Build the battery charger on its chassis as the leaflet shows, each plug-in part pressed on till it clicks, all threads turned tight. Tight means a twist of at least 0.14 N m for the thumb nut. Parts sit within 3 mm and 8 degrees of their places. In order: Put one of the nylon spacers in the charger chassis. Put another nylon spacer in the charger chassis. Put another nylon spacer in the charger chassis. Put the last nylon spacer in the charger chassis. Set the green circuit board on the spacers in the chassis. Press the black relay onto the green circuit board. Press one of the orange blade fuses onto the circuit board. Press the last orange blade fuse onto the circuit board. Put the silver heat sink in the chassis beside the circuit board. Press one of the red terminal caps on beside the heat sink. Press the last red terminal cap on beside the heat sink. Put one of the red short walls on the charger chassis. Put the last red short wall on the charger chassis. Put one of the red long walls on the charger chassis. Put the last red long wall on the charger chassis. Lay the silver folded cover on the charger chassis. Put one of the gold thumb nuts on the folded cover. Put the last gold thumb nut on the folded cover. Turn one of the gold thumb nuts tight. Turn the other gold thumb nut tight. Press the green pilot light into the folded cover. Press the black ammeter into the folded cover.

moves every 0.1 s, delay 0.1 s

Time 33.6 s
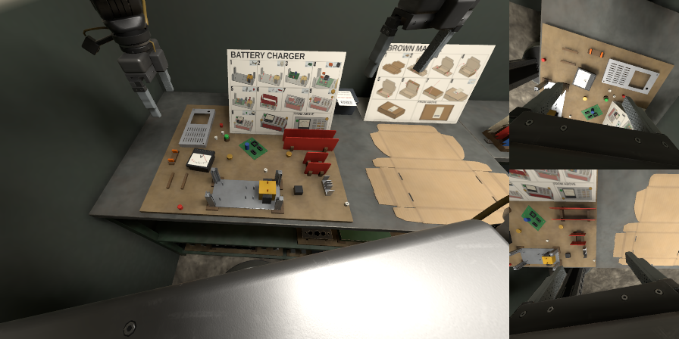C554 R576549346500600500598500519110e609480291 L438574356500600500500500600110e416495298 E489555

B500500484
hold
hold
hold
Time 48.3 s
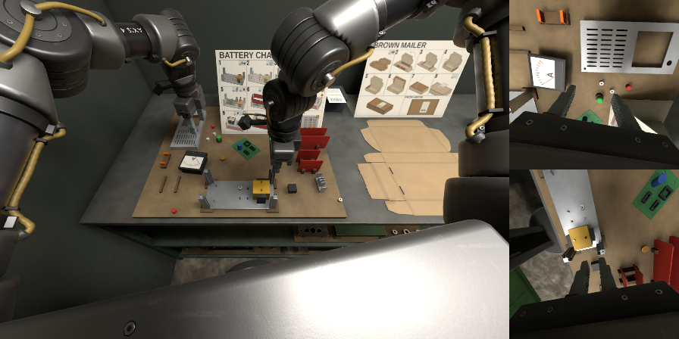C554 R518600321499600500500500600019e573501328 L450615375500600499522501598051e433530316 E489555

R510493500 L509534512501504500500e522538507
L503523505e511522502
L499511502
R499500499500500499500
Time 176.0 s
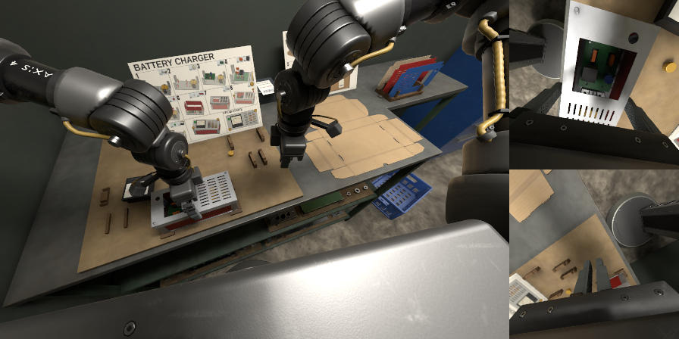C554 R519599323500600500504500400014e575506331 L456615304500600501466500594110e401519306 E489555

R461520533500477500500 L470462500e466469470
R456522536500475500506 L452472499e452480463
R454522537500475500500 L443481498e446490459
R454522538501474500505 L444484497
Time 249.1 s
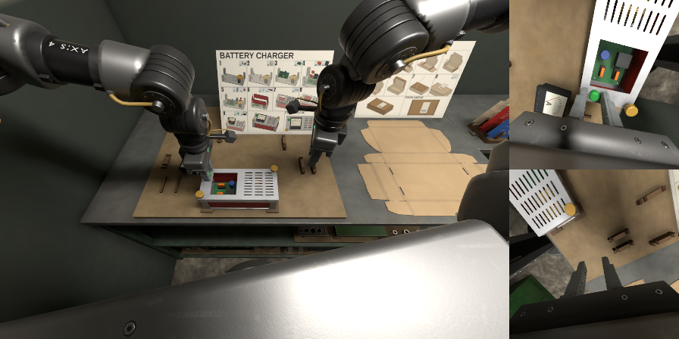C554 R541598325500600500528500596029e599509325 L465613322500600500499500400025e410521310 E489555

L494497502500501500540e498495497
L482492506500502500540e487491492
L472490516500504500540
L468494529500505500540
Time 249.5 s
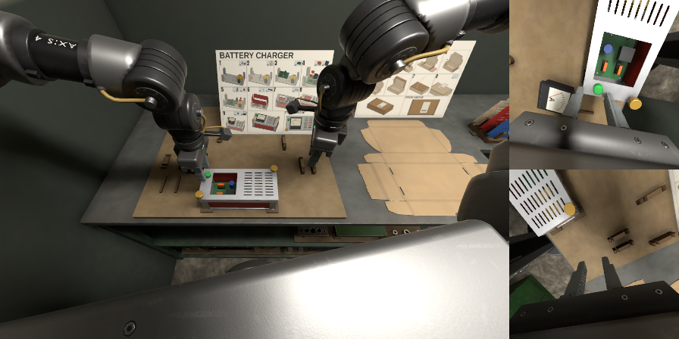C554 R541598325500600500528500596029e599509325 L458610327500600500495500400060e405519307 E489555

L469499540500506500540
L473501546500506500529
L478508543500506500500
L484519533500504500500
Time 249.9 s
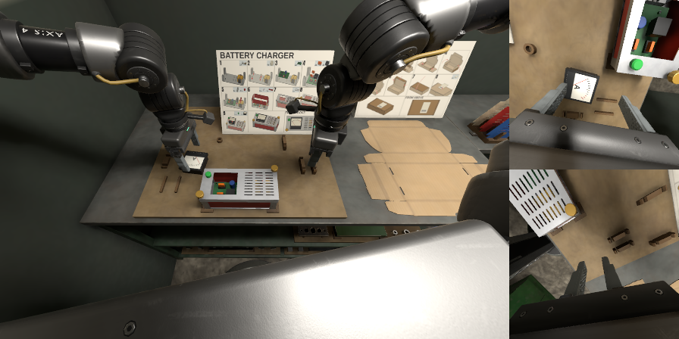C554 R541598325500600500528500596029e599509325 L448611342501600500488500401096e402520306 E489555

L490525520
L496521508501501501500
L499513502
L501506500
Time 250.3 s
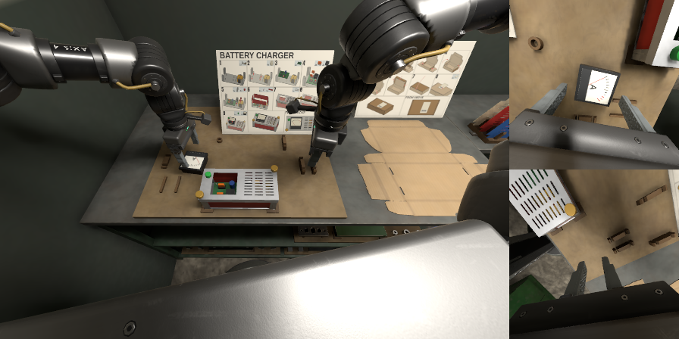C554 R541598325500600500528500596029e599509325 L446619347500600500486500401096e404526309 E489555

hold
hold
hold
L499510497
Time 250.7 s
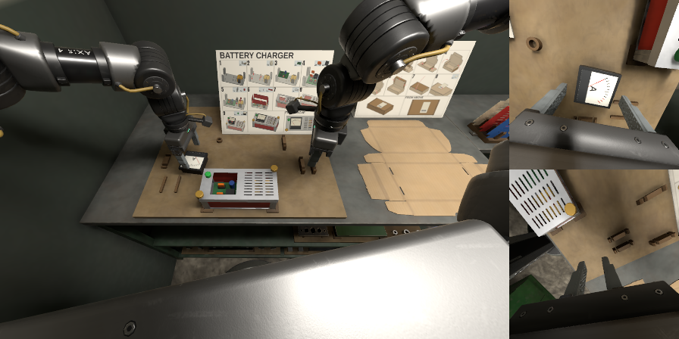C554 R541598325500600500528500596029e599509325 L446620347500600500486500401096e403527309 E489555

L499519495
L500522496
L500516499
L500509500
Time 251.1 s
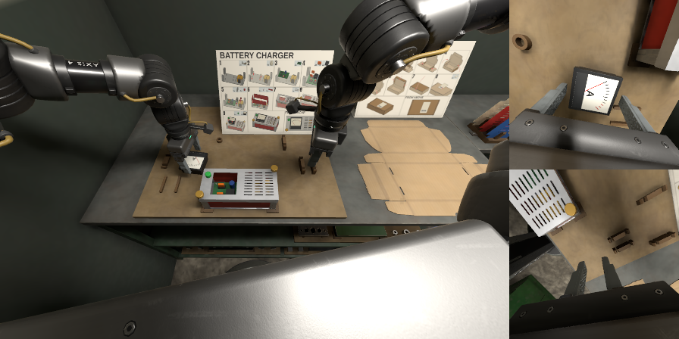C554 R541598325500600500528500596029e599509325 L446627346500600500486500401096e403531310 E489555

L500503500500499500460
L500500500500499500460
L500499499500500500460
L500500499500500500460
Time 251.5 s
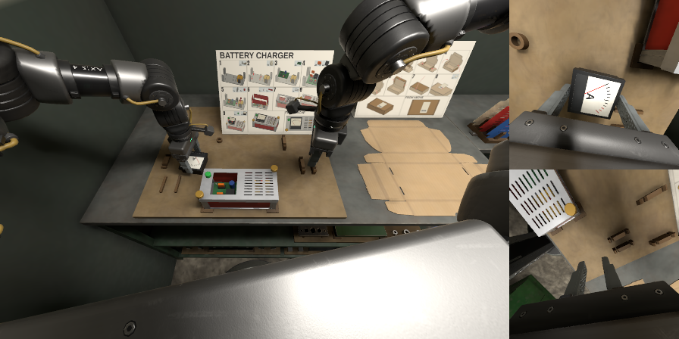C554 R541598325500600500528500596029e599509325 L446628346500600500486500401081e403532310 E489555

L500496500500500500490
L500479500500500500490
L500460500500500500490
L501445499500497500500e500461488
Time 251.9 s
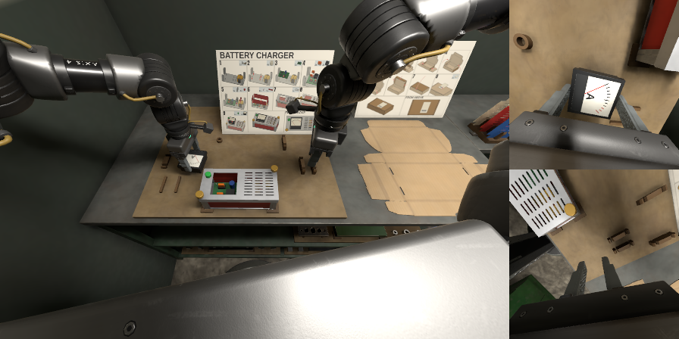C554 R541598325500600500528500596029e599509325 L446620346500600500486500401081e402527308 E489555

L503443497500493500500
L508455493500480500500e505467489
L512473489499468500500e504478492
L514488487499460500500e505490497
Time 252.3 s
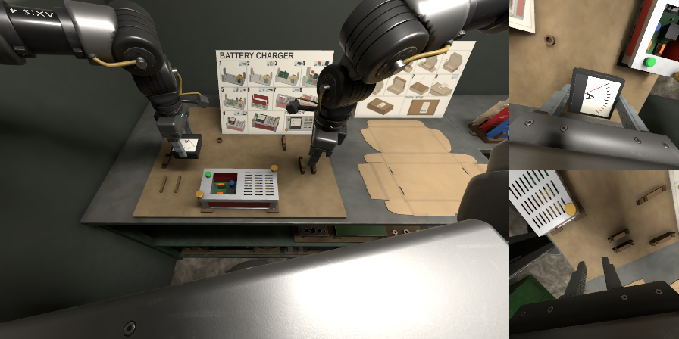C554 R541598325500600500528500596029e599509325 L448602343500600500512500401081e404514305 E489555

L514496487500459500500e505492498
L514500486500458500500e505495500
L514499486500458500500e504499501
L514500486500458500500e503504503
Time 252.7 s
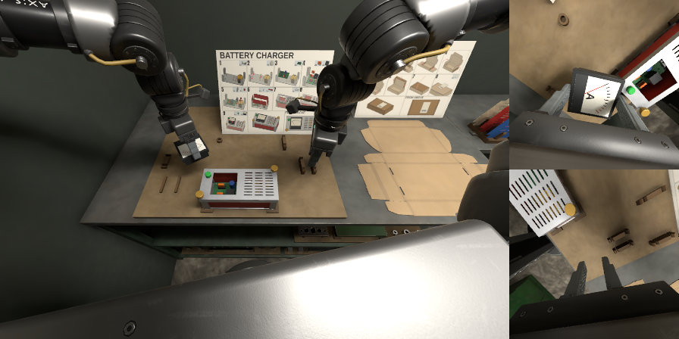C554 R541598325500600500528500596029e599509325 L455601337500600500570500429081e406512304 E489555

L514500487500458500500e507497501
L515500487500459500500e507494500
L515499486500459500500e507498501
L515499486500458500500e505503503
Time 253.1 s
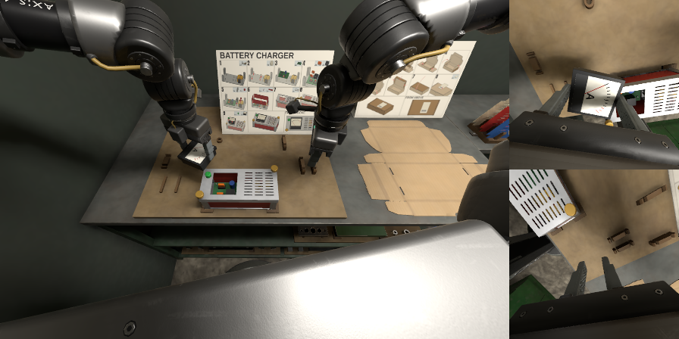C554 R541598325500600500528500596029e599509325 L460601332500600500596500472081e408511305 E489555

L514500486500458500500e506504504
L514500487500458500500e509495501
L514500486500458500500e510494500
L515499486500458500500e509497501
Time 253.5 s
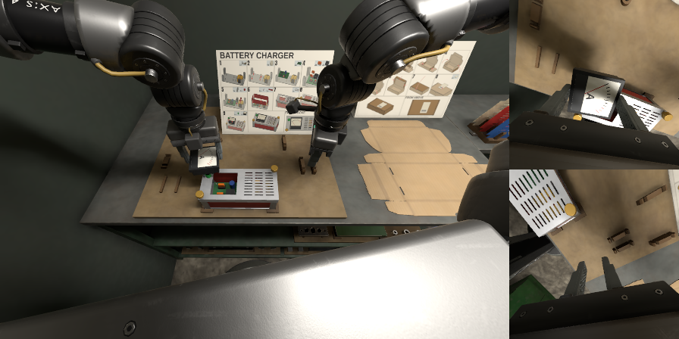C554 R541598325500600500528500596029e599509325 L466601326500600500593500537081e412511306 E489555

L515499486500458500500e508503504
L514500486499458500500e508503504
L514500486499458499500e509501503
L515500486500458500500e512493500
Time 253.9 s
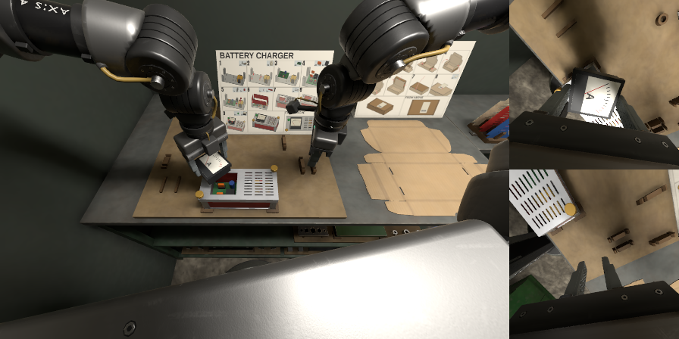C554 R541598325500600500528500596029e599509325 L471601321500600500563500578081e415511307 E489555

L515499486500458500500e513494500
L514500487500459500500e512498501
L512502488500464500500
L508507492500476500500
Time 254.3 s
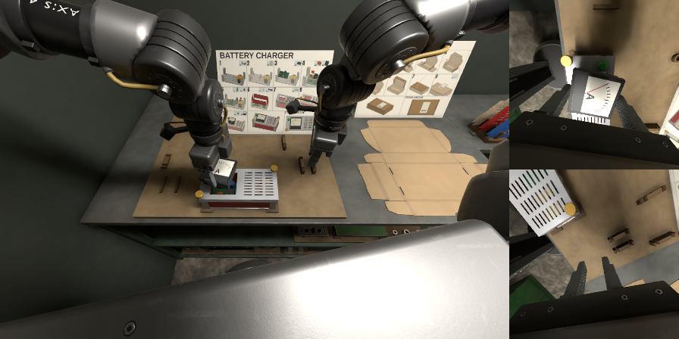C554 R541598325500600500528500596029e599509325 L477601316500600500512500599081e420510308 E489555

L504511496500488500500
L501509499
hold
L499500500500499500500
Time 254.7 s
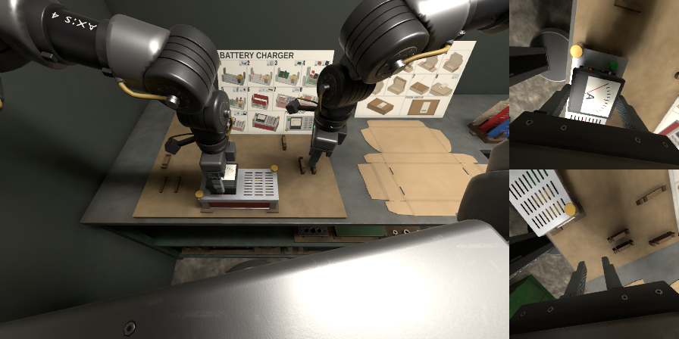C554 R541598325500600500528500596029e599509325 L478605315500600500502500600081e421513309 E489555

hold
hold
hold
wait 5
L500504500
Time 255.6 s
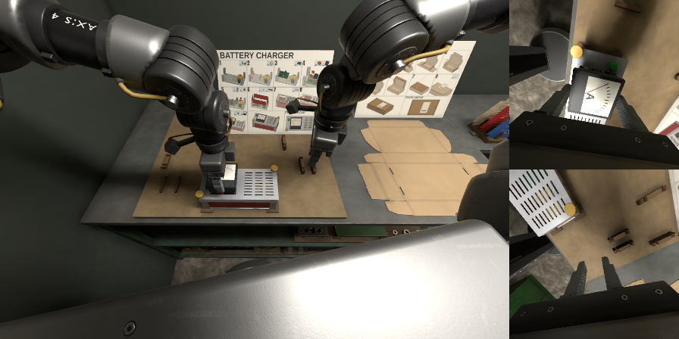C554 R541598325500600500528500596029e599509325 L478605315500600500501500600081e421513309 E489555

L500508499501500499500
L500510499
L499509499
L500509500
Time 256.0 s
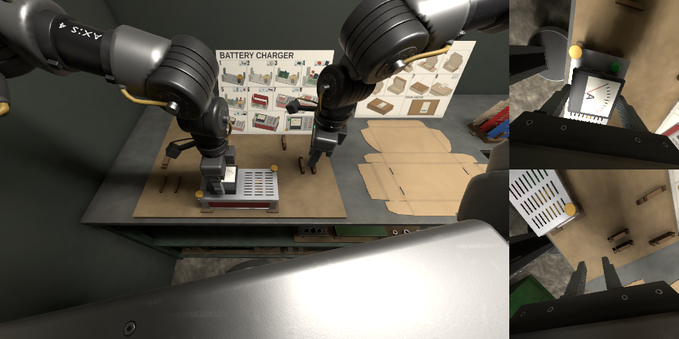C554 R541598325500600500528500596029e599509325 L478609315500600501501499600081e421516310 E489555

L500509500
L500509500
L500509500
L500509500
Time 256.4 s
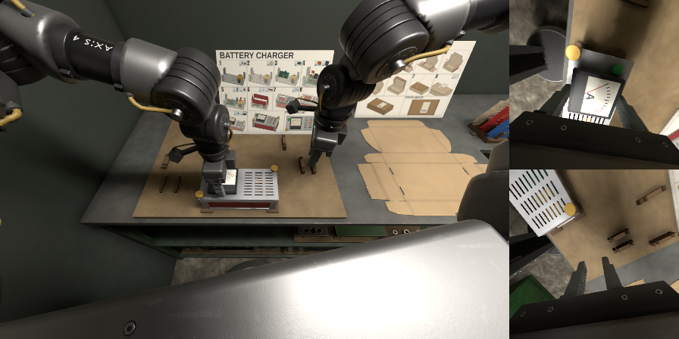C554 R541598325500600500528500596029e599509325 L478613315500600501501499600081e421519311 E489555

L500508500
L500507500
L500510500
hold
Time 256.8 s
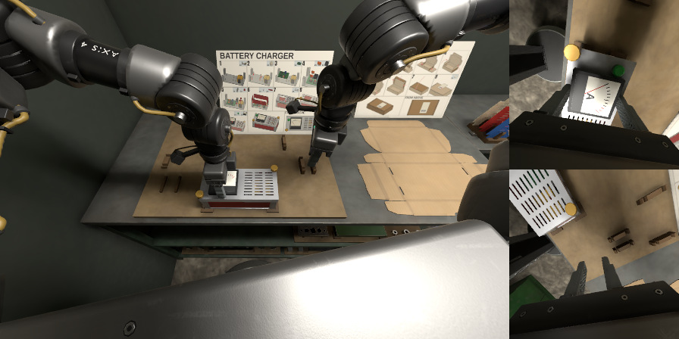C554 R541598325500600500528500596029e599509326 L478613316500600501501499600081e421520312 E489555

hold
hold
L500503499
L500499499
L500498499
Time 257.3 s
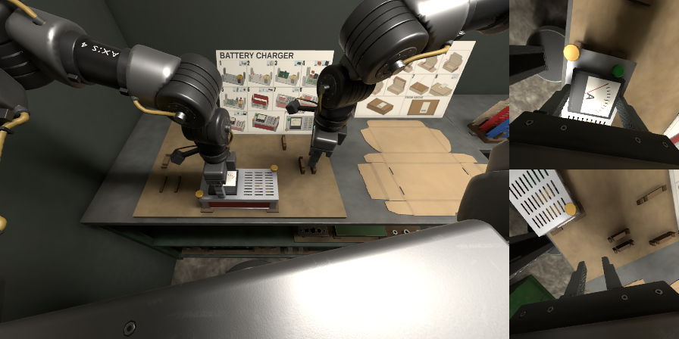C554 R541598325500600500528500596029e599509325 L478613315500600500501500600081e421520311 E489555

hold
hold
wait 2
L500498499500500500510
L500498499500500500508
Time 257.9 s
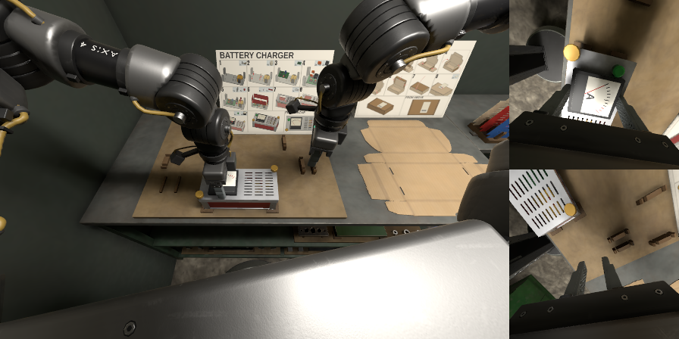C554 R541598325500600500528500596029e599509325 L478613315500600500501500600081e421520311 E489555

hold
hold
L495492499
L487477497e486479489
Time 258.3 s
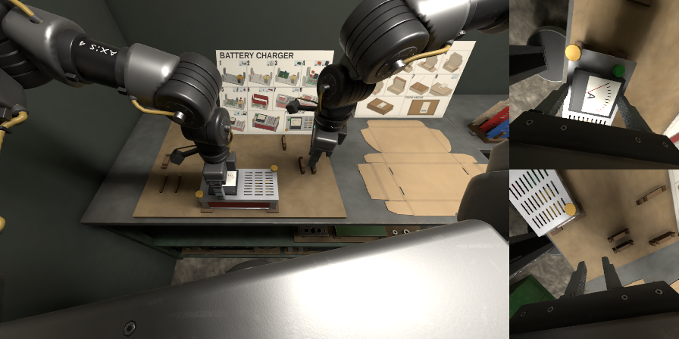C554 R541598325500600500528500596029e599509325 L477612315500600500501500600089e421519311 E489555

L472470493
L457475488
L447483486
L444487486
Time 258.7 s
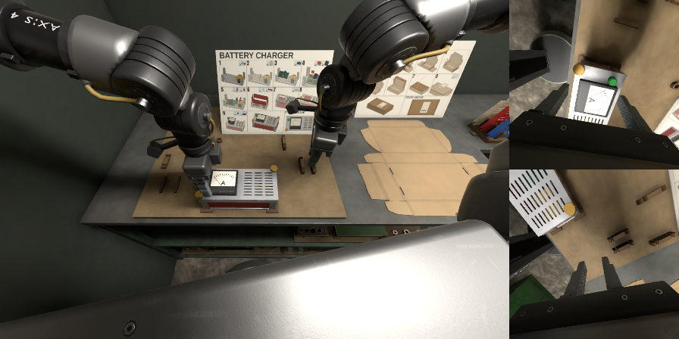C554 R541598325500600500528500596029e598509325 L465603312501600501501499600089e404511304 E489555

L453489488
L468493491499500501500
L483495495e486495489
L493498498e496494494
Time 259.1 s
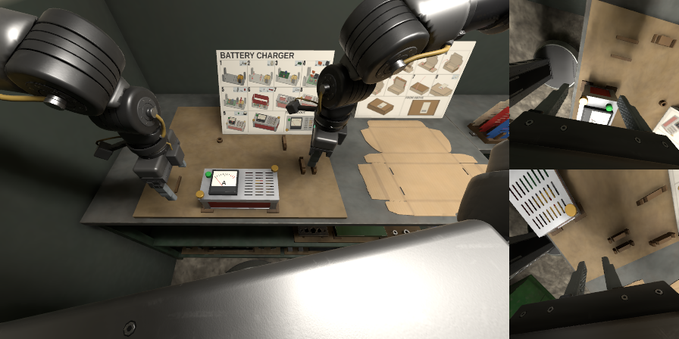C554 R541598325500600500528500596029e599509325 L448599307500600500501500600089e391509296 E489555

Le500497498
hold
hold
hold
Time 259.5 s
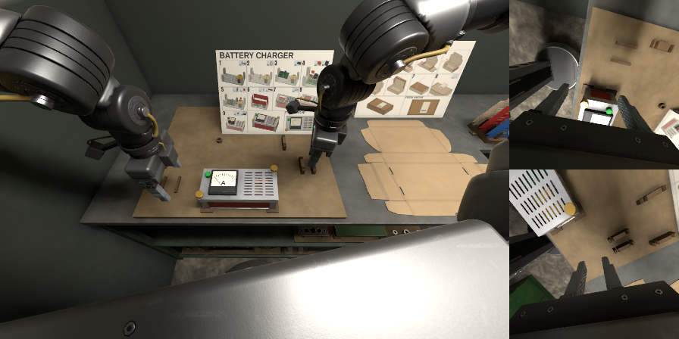C554 R541598325500600500528500596029e599509325 L447598307500600500501500600089e391508295 E489555

hold
hold
hold
hold
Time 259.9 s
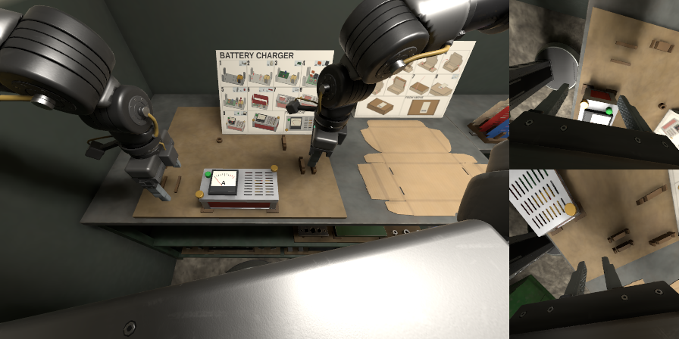C554 R541598325500600500528500596029e599509325 L447598307500600500501500600089e391508295 E489555

L500500500
hold
hold
hold
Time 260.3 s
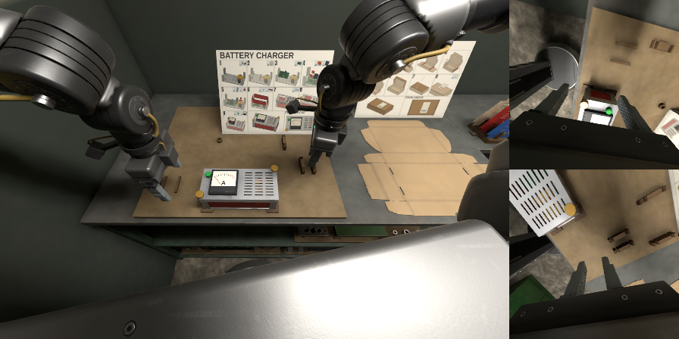C554 R541598325500600500528500596029e599509325 L447598307500600500501500600089e391508295 E489555

done
